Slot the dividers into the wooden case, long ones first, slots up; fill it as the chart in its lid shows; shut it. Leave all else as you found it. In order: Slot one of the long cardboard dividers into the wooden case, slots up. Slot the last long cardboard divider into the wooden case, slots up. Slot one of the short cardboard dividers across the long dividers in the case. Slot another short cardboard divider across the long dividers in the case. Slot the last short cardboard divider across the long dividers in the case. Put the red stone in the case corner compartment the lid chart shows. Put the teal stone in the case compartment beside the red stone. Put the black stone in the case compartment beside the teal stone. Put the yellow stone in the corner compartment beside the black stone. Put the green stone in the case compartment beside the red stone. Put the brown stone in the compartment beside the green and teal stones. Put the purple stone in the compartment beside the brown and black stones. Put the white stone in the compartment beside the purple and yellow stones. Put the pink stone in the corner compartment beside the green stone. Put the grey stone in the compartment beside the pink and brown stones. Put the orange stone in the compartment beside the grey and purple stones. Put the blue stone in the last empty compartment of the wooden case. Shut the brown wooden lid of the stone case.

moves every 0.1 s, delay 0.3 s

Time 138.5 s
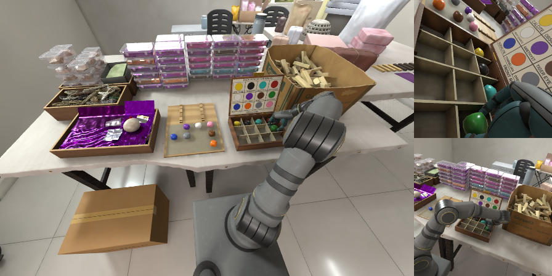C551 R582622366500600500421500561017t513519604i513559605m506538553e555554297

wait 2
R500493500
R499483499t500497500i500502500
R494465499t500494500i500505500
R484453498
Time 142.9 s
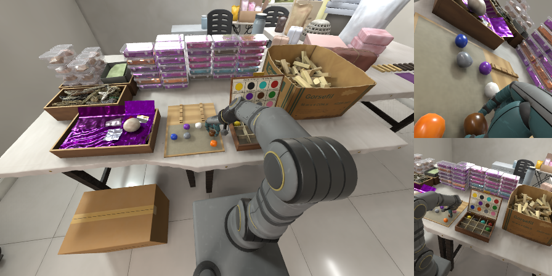C551 R506621358500600500421500561017t512517604i513559605m506536557e535543273

R566485506
R573494507
R576498507m500501499
R577500507
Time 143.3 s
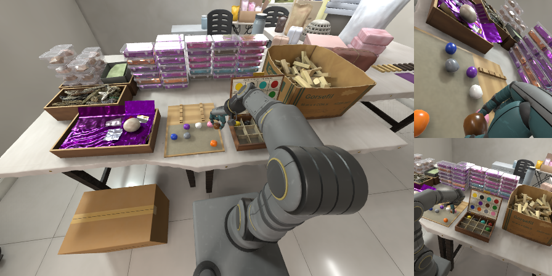C551 R513609359500600500421500561018t512517605i513558605m506536554e535543270

R576501507
R576501507
R574502507
R570505506
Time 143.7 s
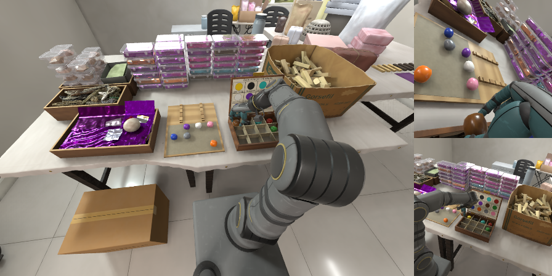C551 R536607361500600500421500561018t512517605i513558605m506537553e538544275

R555510505
R537514503
R520512502
hold
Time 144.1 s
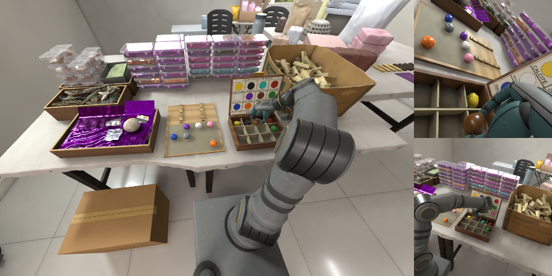C551 R559608364500600500421500561018t512517605i513558605m506537552e543546284

hold
hold
hold
R499507500
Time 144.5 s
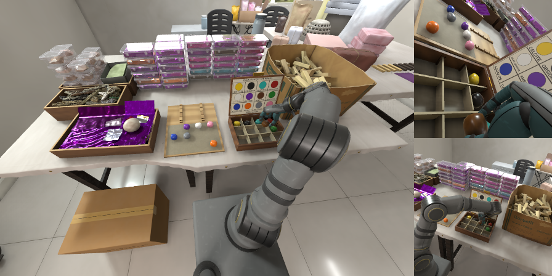C551 R568611364500600500421500561018t512517605i513558605m506537552e547548289

R499514501
R499523501
R500527501
R500526500
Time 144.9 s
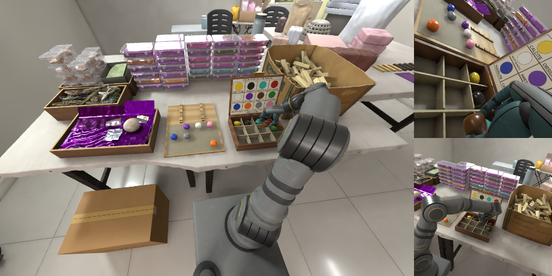C551 R568612364500600500421500561018t512517605i513558605m506537552e547548289

R500521500t502507499i501494499
R500514500t500502500i500498500
R500508500t500499500i500501500
Rt499499500i500501500
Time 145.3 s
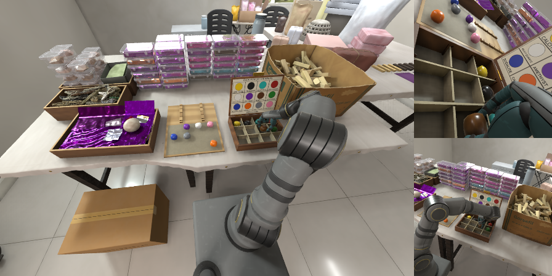C551 R568619365500600500421500561018t512517605i513558605m506537552e548549291

Rt500499500
hold
hold
R500493500
